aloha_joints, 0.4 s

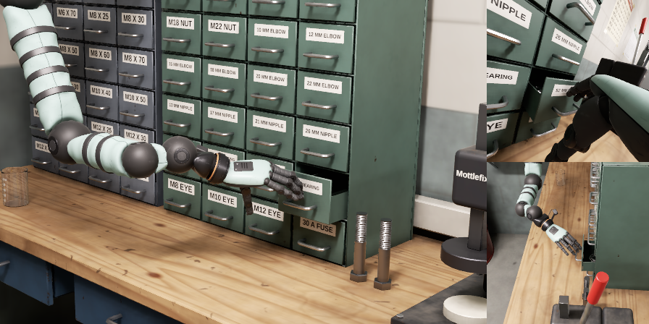R joints 1 23 77 -61 -27 30, 568 241 155, 13 56 -82, 71 53 47, 96, tips 15 -12 123, 26 105 124, 5 106 125, -16 106 122, -40 102 103. Torso joints 439. Camera 1667 -1019 648, -67 71 -24, 73 69 1
[0.025, 0.407, 1.337, -1.056, -0.470, 0.525, 1.00, 0.015, -0.012, 0.123, 0.026, 0.105, 0.124, 0.005, 0.106, 0.125, -0.016, 0.106, 0.122, -0.040, 0.102, 0.103, 0.439]

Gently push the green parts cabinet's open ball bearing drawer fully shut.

[-0.063, 0.411, 1.327, -0.966, -0.479, 0.509, 1.00, 0.015, -0.012, 0.123, 0.026, 0.108, 0.123, 0.005, 0.106, 0.125, -0.016, 0.106, 0.122, -0.040, 0.102, 0.103, 0.439]
